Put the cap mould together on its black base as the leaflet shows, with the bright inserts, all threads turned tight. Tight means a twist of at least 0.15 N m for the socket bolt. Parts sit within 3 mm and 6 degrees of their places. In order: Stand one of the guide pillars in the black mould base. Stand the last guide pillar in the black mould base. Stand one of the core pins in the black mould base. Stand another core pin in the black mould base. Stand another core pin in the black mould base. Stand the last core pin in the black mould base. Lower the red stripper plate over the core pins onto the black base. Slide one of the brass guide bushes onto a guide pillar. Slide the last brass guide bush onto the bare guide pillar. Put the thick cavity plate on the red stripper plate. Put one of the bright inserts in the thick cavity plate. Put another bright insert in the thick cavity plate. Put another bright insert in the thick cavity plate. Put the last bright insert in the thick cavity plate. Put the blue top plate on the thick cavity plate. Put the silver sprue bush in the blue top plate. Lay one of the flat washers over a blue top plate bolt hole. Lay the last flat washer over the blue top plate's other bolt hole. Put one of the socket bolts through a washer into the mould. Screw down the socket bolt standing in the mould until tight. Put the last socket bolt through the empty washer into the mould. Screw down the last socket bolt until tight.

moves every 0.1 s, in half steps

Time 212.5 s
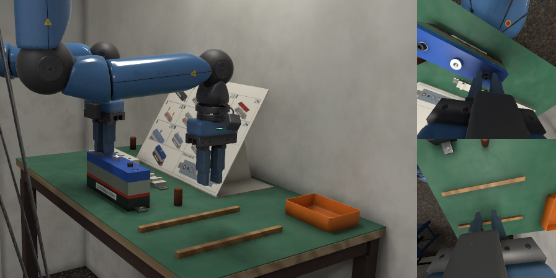C511 R503575516500600500581500559023e430516483 L437576576500600500413500550021e358516570

L500500500500384500500
L500500500500384500500
L500500500500384500500
L500500500500384500500
L498500499500384500500
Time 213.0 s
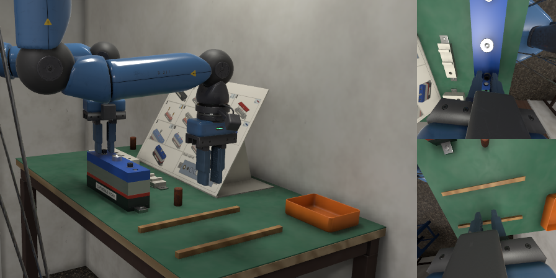C511 R503575516500600500581500559023e430516483 L438576576501600500416501446021e357516570

L498498499500382500500
L500498500500384500500
L500500500500384500500
L500500500500384500500
L500500500500384500500
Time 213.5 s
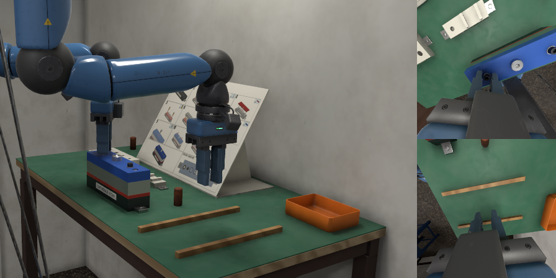C511 R503575516500600500581500559023e430516483 L437576576500600501510501401021e358516570

L500500500500384500500
L500500500500382500500
L500498500498382499500
L500498500501384498500
L500500500500384500500
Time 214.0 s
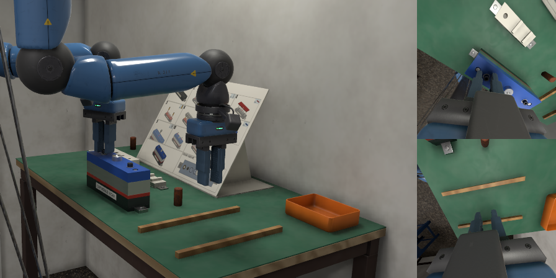C511 R503575516500600500581500559023e430516483 L437576576500600501593501464021e358516570

L500500500500384500500
L500500500500384500500
L501500498500384500500
L500500500501382498500
L500498500501384498500
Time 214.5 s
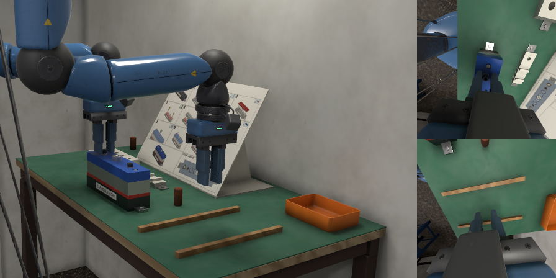C511 R503575516500600500581500559023e430516483 L437576576500600500574500567021e358516570

L498498499500384500500
L500500500500392500479
L500500500500432500500
L500500500500476500500
hold
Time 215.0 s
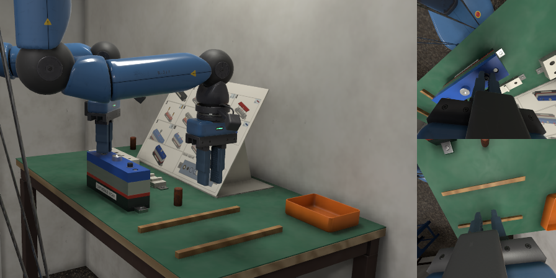C511 R503575515500600500581500559023e430516483 L437576576500600500520500598011e358516570

hold
hold
L499500502500548500500
L499500502500598500500
L499500502500616500500
L499500502500618500500
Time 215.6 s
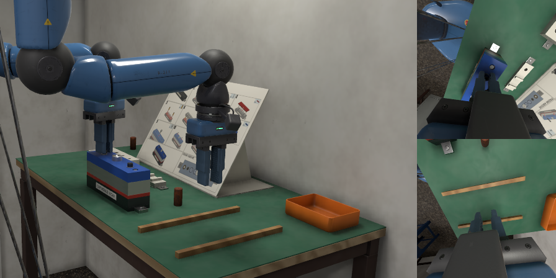C511 R503575516500600500581500559023e430516483 L437576576500600500570500572011e358516570

L500500500500618500500
L500500500500618500500
L499500502500618500500
L499500502500618500500
L499500502500616500500
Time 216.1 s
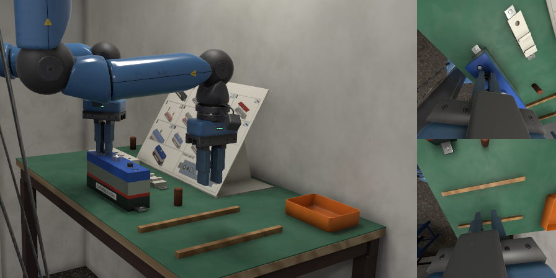C511 R503575516500600500581500559023e430516483 L438576576500600500595500469011e358516570

L499500502500616500500
L497500501500616500500
L497500501500616500500
L497500501500618500500
L497500501502618501500
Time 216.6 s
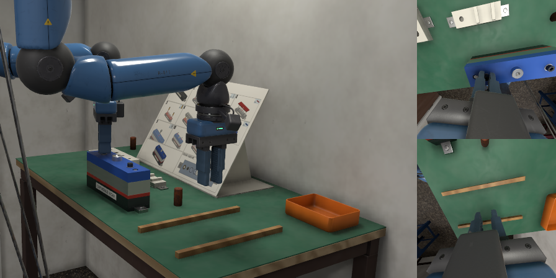C511 R503575516500600500581500559023e430516483 L438576576500600500516500401011e358516570

L497500501502616501500
L497500501500616500500
L497500501500616500500
L497500501502618501500
L499500502502618501500
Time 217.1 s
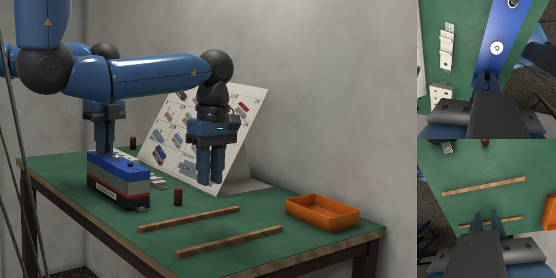C511 R503575516500600500581500559023e430516483 L438576576500600500419500441011e358516570

L499500502502616501500
L499500502500616500500
L499500502500616500500
L499500502500616500500
L499500502500616500500
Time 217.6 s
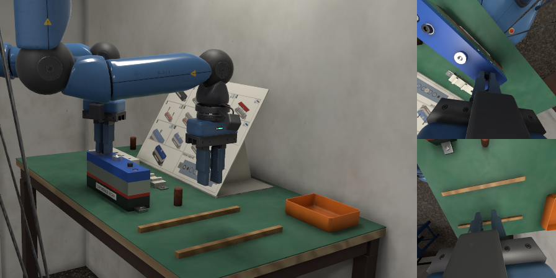C511 R503575516500600500581500559023e429516483 L437576576500600500411500545011e358516570

L499500502500616500500
L499500502501608498510
L499500502501568498500
L499500502500524500500
L499500502500504500500
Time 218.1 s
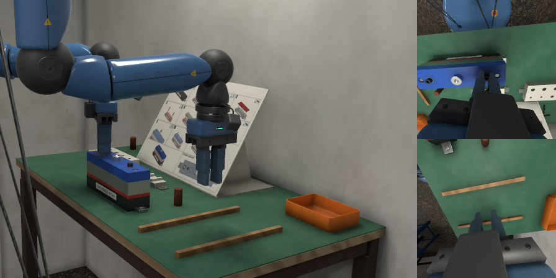C511 R503575516500600500581500559023e429516483 L437576576500600500465501594016e358516570

hold
hold
L500500500500492500500
L500500500500450500500
L500500500500406500500
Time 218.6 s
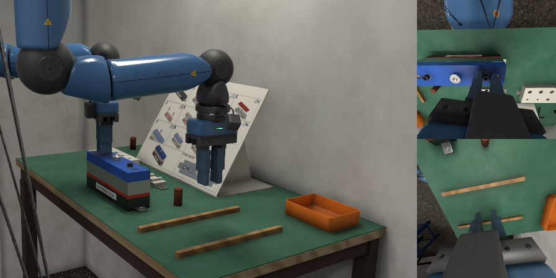C511 R503575516500600500581500559023e430516483 L437576576500600500451501587021e357516570

L500498500500388500500
L500498500500384500500
L500500500500384500500
L500500500500384500500
L498500499500384500500
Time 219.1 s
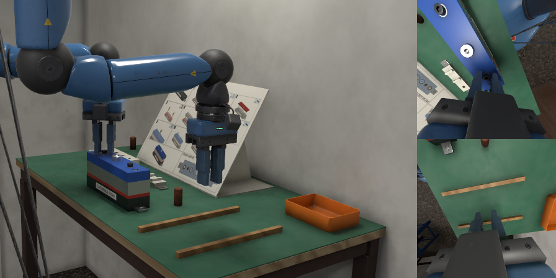C511 R503575516500600500581500559023e430516483 L437576576501600500400501498021e357516570

L498500499500384500500
L500500500500384500500
L500500500500382500500
L500500500500382500500
L500500500500384500500
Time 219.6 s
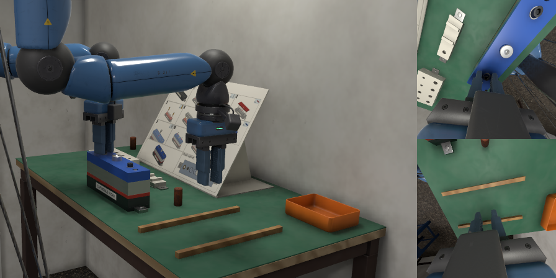C511 R503575516500600500581500559023e430516483 L437577576500600501457501410021e357516570

L500498500498384499500
L500498500498384499500
L500500500500384500500
L500500500500384500500
L500500500500384500500
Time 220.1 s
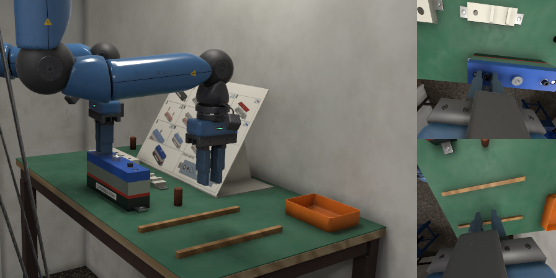C511 R503575516500600500581500559023e430516483 L437576576500600500561500421021e358516570

L500500500500384500500
L500500500500384500500
L500498500500384500500
L500498500500382500500
L501500498501382498500
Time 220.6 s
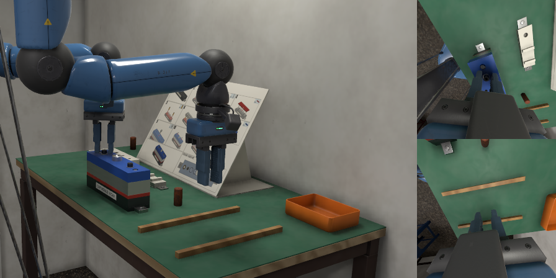C511 R503575516500600500581500559023e430516483 L437576576499600500598501518021e358516570

L501500498501384498500
L500500500500384500500
L500500500500384500500
L500500500500392500478
L500498500500432500500
